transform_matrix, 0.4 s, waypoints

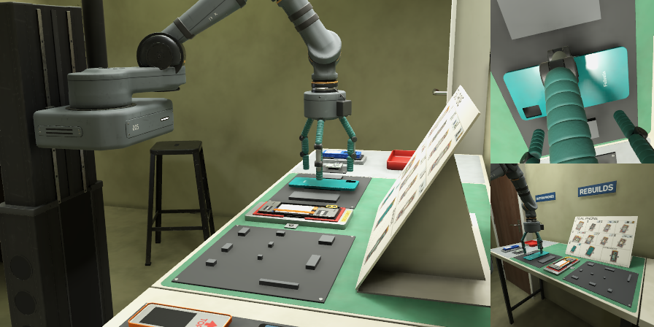R 506 277 37, 1 0 -100, -87 -50 -1, 114. Base. Camera 781 -1026 358, -34 91 -22, 94 34 -3
matrix: 0.501 -0.865 0.010 0.506 -0.865 -0.501 0.002 0.277 0.003 -0.010 -1.000 0.037; gripper: 0.114
base: 0.000 0.000 0.000

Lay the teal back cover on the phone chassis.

matrix: 0.502 -0.865 0.001 0.506 -0.865 -0.502 0.002 0.278 -0.001 -0.002 -1.000 0.015
